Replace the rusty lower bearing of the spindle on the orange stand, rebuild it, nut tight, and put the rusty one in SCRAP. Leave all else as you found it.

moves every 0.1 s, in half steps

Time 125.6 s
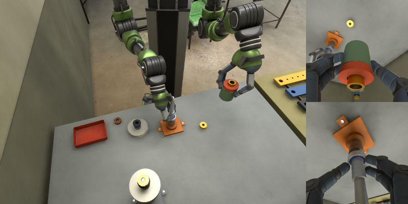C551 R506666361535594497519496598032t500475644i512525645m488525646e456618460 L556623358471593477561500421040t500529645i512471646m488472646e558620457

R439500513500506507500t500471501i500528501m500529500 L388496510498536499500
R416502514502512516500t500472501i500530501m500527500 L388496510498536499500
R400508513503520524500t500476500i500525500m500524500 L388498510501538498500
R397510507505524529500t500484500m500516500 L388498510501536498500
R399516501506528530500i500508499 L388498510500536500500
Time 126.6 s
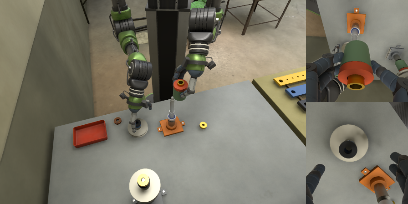C551 R471671361504600499545499589117t500432645i512567647m488566647e453619461 L513624361465593491521499402040t500529645i512471646m488472646e555619451

R459510497 L458496506
hold
hold
hold
hold
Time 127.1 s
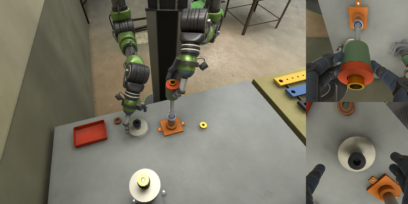C551 R466673361500600500549500587117t500432645i512567646m488566647e453618460 L507624362465593493517499402040t500529645i512471646m488472646e553619449

hold
hold
R502498501
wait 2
R503518502 L501500503
R504538501 L501506503498498499500
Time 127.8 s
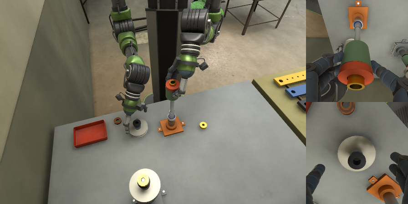C551 R467674361500600500549500587117t500432645i512567646m488566647e453618460 L507624361465593493517499402040t500529645i512471646m488472646e553619449

R504564501 L501518503
R503578499502500501500 L501530503
R502574501 L501540503
R499558502 L502546504
R501536503 L501550503
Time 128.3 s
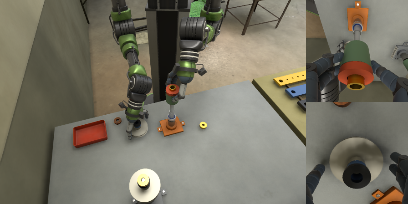C551 R467687360500600501549499587117t500432645i512567646m488566647e453618458 L507632361466594492518498402040t500529645i512471646m488472646e555620453

L502550504
L501550503
L501550503
L501550503
L501550503
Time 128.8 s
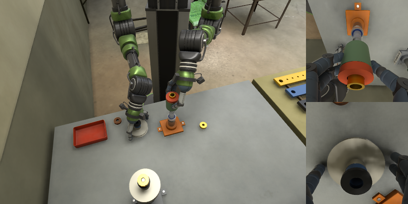C551 R467689360500600501549499587117t500432645i512567646m488566647e454618458 L507642361466594492518499402040t500529645i512471646m488472646e557620457

L501550503
L501552503
L501562503
L499566502
L499562502
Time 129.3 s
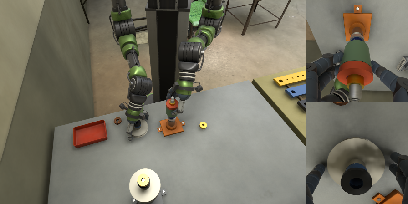C551 R467689360500600501549499587117t500432645i512567646m488566647e454618458 L507654361466594492518498402039t500528645i512471646m488473646e558620460

L501552503
L501540503
L501530503
L501526503
L501530503
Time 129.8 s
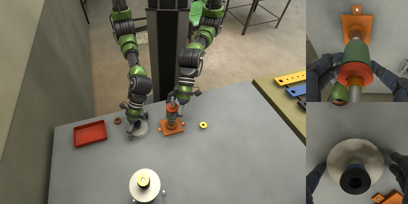C551 R467689361500600501549500587117t500432645i512567646m488566647e454618458 L507660361465593491518497402039t500528644i512470645m488473646e559620461

L501530503
R498500499
Lt500466484i500529491
hold
hold
hold
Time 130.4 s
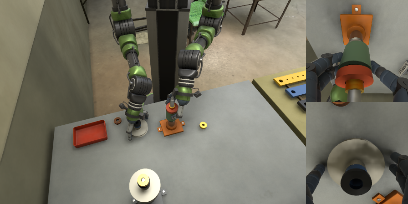C551 R467689360500600501549500587117t500432645i512567646m488566647e454618457 L507661361465593491518497402038t500527644i512470645m488473645e559620461

hold
R501500498
hold
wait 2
L503514507
L503506507
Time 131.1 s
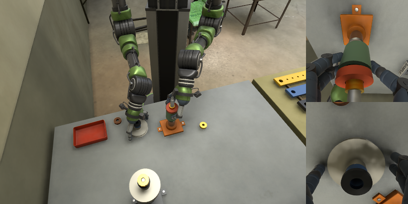C551 R467689360500600501549500587117t500432645i512567646m488566647e454618457 L507661361465593491518498402039t500527644i512470645m488473645e559620461

L503502507
L504498508
L503498509
L505500511
L505502511
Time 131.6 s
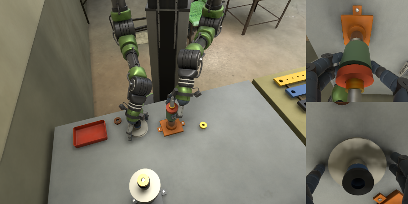C551 R467689360500600501549499587117t500432645i512567646m488566647e454618457 L507660361465593492518498402039t500527644i512470645m488473646e559620461

L503506509
L503510507
L503514507
L501516506
L501520506
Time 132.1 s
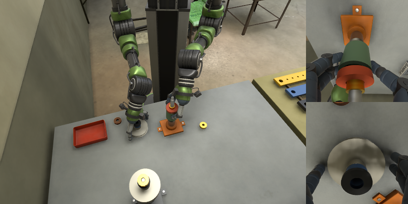C551 R467689360500600501549500587117t500432645i512567646m488566647e454618457 L507661361465593491518498402039t500527644i512470645m488473646e559620461

hold
hold
hold
L503510507
L503502507
L501496506
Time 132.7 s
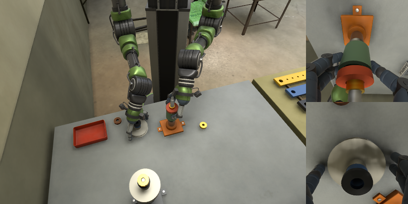C551 R467689360500600501549499587117t500432645i512567646m488566647e454618457 L507660361465593492518498402039t500527644i512470645m488473646e559620461

L501490506
hold
L501490506
hold
hold
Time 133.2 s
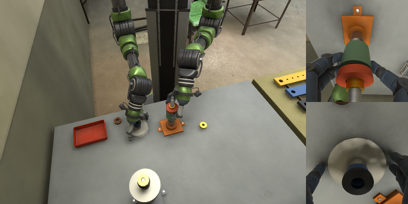C551 R467689360500600501549499587117t500432645i512567646m488566647e454618458 L507660361466594492518499402039t500527644i512470645m488473646e559620461

hold
L501492503504500501500
L500494500508500498500
L498494499508500498500
L500496500
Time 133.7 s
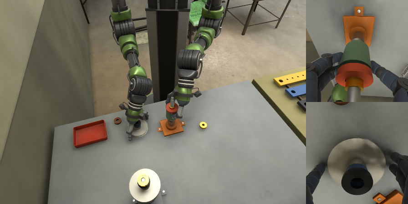C551 R467689360500600501549500587117t500432645i512567646m488566647e454618458 L507660361466594496518502402039t500527644i512470646m488472646e558620459

L500500500503500499500
L499504502
L499510502
L501514503
L501520503
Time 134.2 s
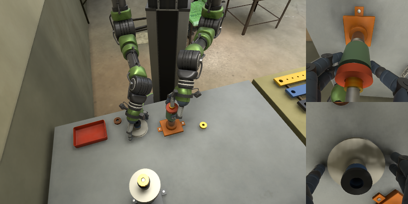C551 R467689360500600501549500587117t500432645i512567646m488566647e454618457 L507660361466594496518503402039t500526643i512469646m488472646e558620458

L501522503
L501522503
hold
hold
hold
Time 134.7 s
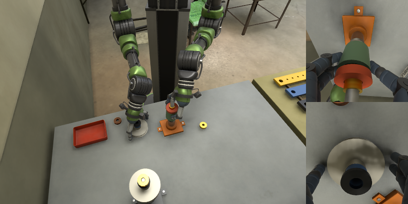C551 R467689360500600501549500587117t500432645i512567646m488566647e454618457 L507661361466594496518502402038t500526643i512469646m488472646e558620458

hold
L499514504t500475491i500524494m500522494
L499508504t500491498i500509499m500508499
L499504504t500501500i500499500m500499500
L499502504t500502500i500498500m500498500
Lt500503500i500497500m500497500
L501498506t500503500i500497500m500497500
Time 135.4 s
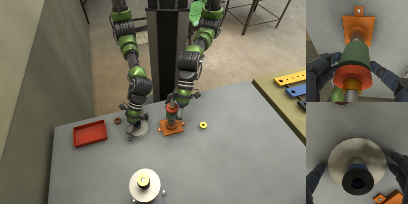C551 R467689360500600501549499587117t500432645i512567646m488566647e454618457 L507661361467594497518503402044t500529643i512466646m488469646e558620458

L504496508495500504500
L507494507492500509500i500499500
L506496506492500509500i500501500
hold
hold
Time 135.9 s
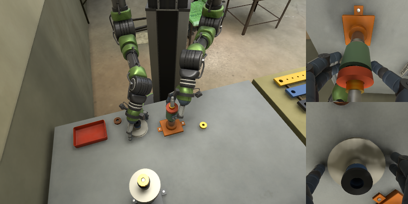C551 R467689360500600501549500587117t500432645i512567646m488566647e454618457 L508660362463593493518500402049t500531643i512465646m488467646e559620461

hold
hold
L501498503496500502500t500503502i500508500m500508500
L503496502495500504500i500511500m500510500
L503496502495500504500t500502502i500507501m500506501
L502496501t500495500i500501500m500501500
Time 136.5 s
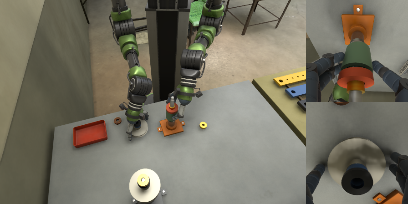C551 R467689360500600501549500587117t500432645i512567646m488566647e454618457 L508660362461592492518499402045t500534645i512472646m488472647e560620463

L500492500t500486497i500504498m500506498
L500488500t500479494i500511496m500513495
L499486502504500498500t500480494i500514496m500515495
L497484501506500494500t500479494i500517496m500518495
L497486501506500494500
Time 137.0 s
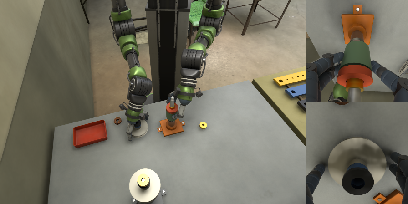C551 R467689360500600501549499587117t500432645i512567646m488566647e454618457 L508660361462592492518499402041t500529644i512471646m488471646e559620462

Lm500518495
Li500518495
hold
hold
L501494503502500497500
L499496502
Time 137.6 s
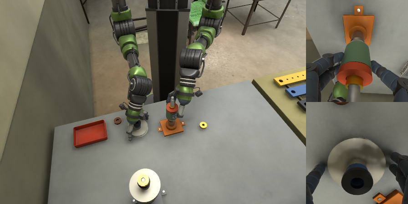C551 R467689360500600501549499587117t500432645i512567646m488566647e454618458 L508659361464593494518501402041t500529644i512471646m488471646e559620461

L499500502503500495500
L499502502
L499504502
hold
L501506503
L501508503502500501500
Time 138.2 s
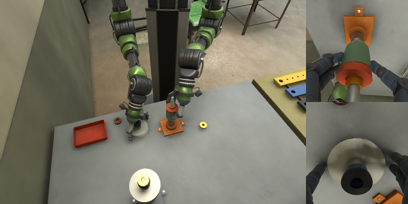C551 R467689360500600501549500587117t500432645i512567646m488566647e454618457 L508659361466594495518502402041t500529644i512471646m488471646e558620459

L501510503
L501512503
hold
L501512503
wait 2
L499514504t500471489i500526492m500526491
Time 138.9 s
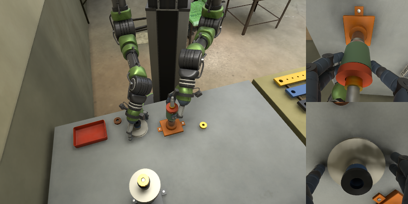C551 R467689360500600501549500587117t500432645i512567646m488566647e454618457 L508660361465593496518502402040t500529644i512471646m488472646e558620459

L501514506504500498500t500466485i500530489m500530489
L501516506
L501518506505500496500i500531489m500530489
L503520507
L503522507
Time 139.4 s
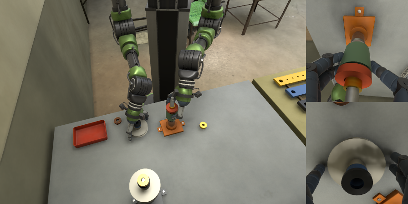C551 R467689360500600501549500587117t500432645i512567646m488566647e454618457 L507660361466594497518503402039t500528644i512471646m488472646e558620458

L503524507504500498500
L503526507
L503528507t500466485i500528491m500529490
L503530507
hold
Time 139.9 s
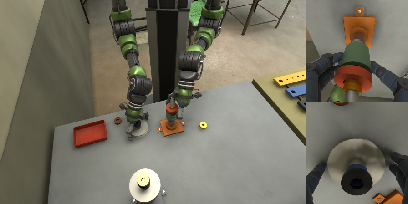C551 R467689360500600501549500587117t500432645i512567646m488566647e454618457 L507661361466594497518504402039t500527643i512470646m488472646e557620458

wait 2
L504524508503500495500
L504524508503500492500
hold
L504526508
L504528508
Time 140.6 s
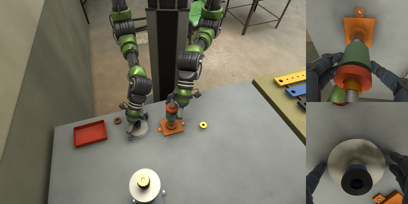C551 R467689360500600501549500587117t500432645i512567646m488566647e454618457 L507661361468595498518504402039t500527643i512470646m488472646e557620457

L503530507
L503514507501500498500
L502518508
hold
hold
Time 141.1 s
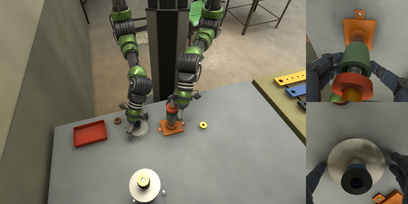C551 R467689360500600501549500587117t500432645i512567646m488566647e454618457 L508664361468595498519504402039t500527643i512470646m488472646e557620458

hold
R500502500497500501500t500505500i500495500m500496500 L502508504500500500500t500474490i500523494m500523493
R497502501t500512500i500488500m500488500 L502500504t500491498i500508499m500508499
Rt500512500i500488500m500488500 Lt500501500i500499500m500499500
Rt500512500i500488500m500488500 L502500504t500502500i500498500m500498500
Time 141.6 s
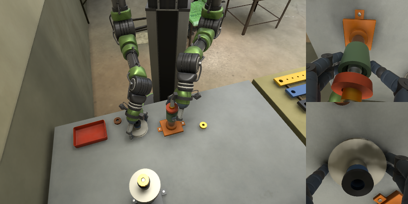C551 R467689360500600500549501587095t500443645i512556647m488556647e453618458 L508663361468595498519504402043t500529644i512468646m488470647e557620458

Rt500512500i500488500m500488500 L502500504498500499500t500503500i500497500m500497500
R501500503i500493501m500493501 L507500504t500503500i500497500m500497500
Rt500524499i500482500m500481500 L519500508t500514501i500489500m500487500
R501498503t500539494i500470498m500470498 L537500510500498500500t500514501m500486499
R501490503t500542493i500468497m500467497 L563502513499494497500t500511501m500490500
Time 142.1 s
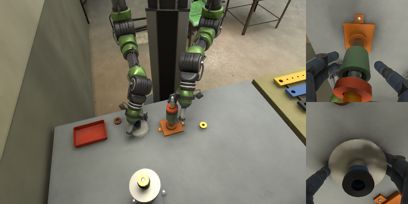C551 R467689360500600500549500587087t500448645i512552647m488552647e453618458 L511664362469595497519504402067t500542645i512458646m488457646e558620460

R501476503t500543491i500465496m500464496 L587506517501488491500t500505501m500497500
R503452502500498500500 L600518516502482482500
R506428502500496500500 L603532510504474476500
R513406502500494500500 L597548502505470470500
R518392502500492500500 L590558494506466468500
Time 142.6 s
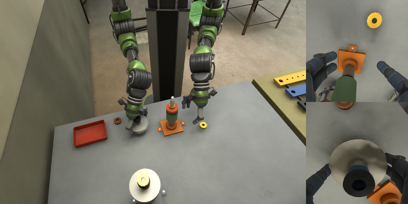C551 R468678360500600500547500588086t500449645i512552647m488552647e453618459 L530669363481598496533502406072t500545645i512457646m488456647e560620465

R525384502500488500500 L581566489506468468500
R528382502500486500500 L576568486507470471500
R529382503500486500500 L565560488507476476500
R531380504500484500500 L552546491507482483500
R531382504501484498500 L532528495
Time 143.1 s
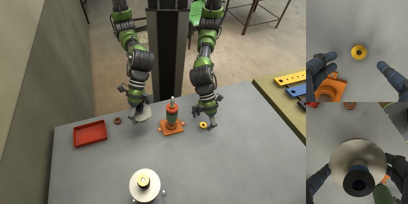C551 R473656360499600499538501592086t500449645i512552647m488553647e454618458 L544681361498600499550500413072t500545645i512457646m488456647e558620461

R533382505501484498500 L517514499
R536384504500484500500 L506504502499498497500
R541386503500484500500
R552394505500484500500
R564406504500484500500
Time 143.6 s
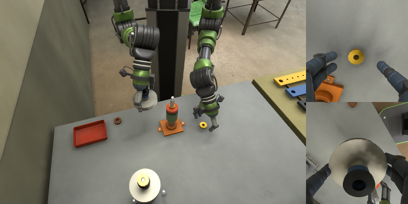C551 R481634361500600499528501596086t500449645i512552647m488553647e458616452 L545682361500600499551499414072t500545645i512457646m488456647e558620460

R578432506500486500500
R589460506500488500500
R599486506501488498500
R604500506501490498500
R592504506500492500500
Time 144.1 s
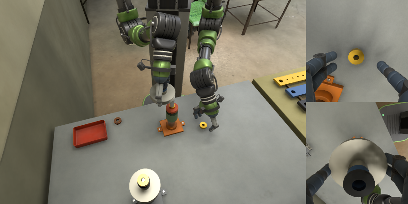C551 R499629361500600500520500598086t500449645i512552647m488552647e465613446 L546682361500600499551499414072t500545645i512457646m488456647e558620460

R575504506
R547502505
L499498502
hold
hold
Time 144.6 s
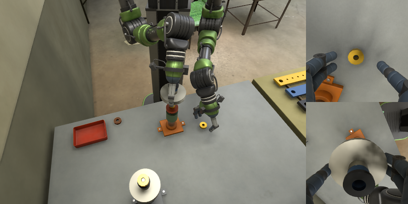C551 R508630361499600499519501598086t500449645i512552647m488552647e469612444 L546682360500600499551499414072t500545645i512457646m488456647e558620460

hold
R498496503501498498500
L499500502t500496500i500504500m500504500
R496502502 L499512502t500495500i500505500m500505500
R496512499501500498500 L499526502t500495500i500505500m500505500
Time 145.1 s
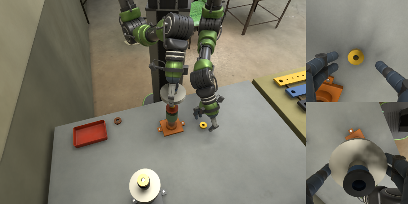C551 R507630361500600500518500598086t500449645i512552647m488552647e469612444 L546683360500600499551499414065t500542645i512460646m488460647e558620460

R496524499 L499534502t500495500i500505500m500505500
R497532501 L499534502t500495500
R499538502 L499524502500500500500t500483497i500513498m500513498
R499542504 Lt500493499i500505500m500505499
R499546504 Lt500503500i500499500m500499500
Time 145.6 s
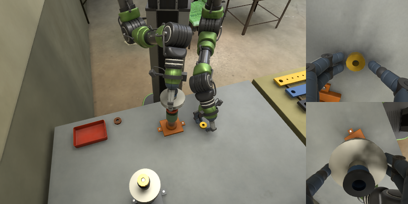C551 R507637361500600501518499598086t500449645i512552647m488553647e467613446 L545689360500600500551500414043t500529644i512469646m488469646e558620459

R499546504
R498546503 Lt500506501i500496501
R498544503
R498542503
R498538503
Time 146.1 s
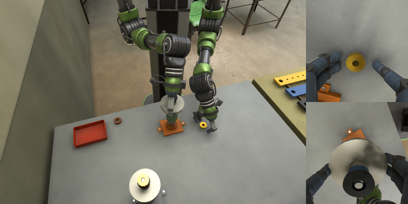C551 R507646361500600501518499598086t500449645i512552647m488553647e466614449 L546689360500600500551500414056t500537645i512464647m488464646e558620459

R499534502
R498544503
R498554503
R498556503
R498546503
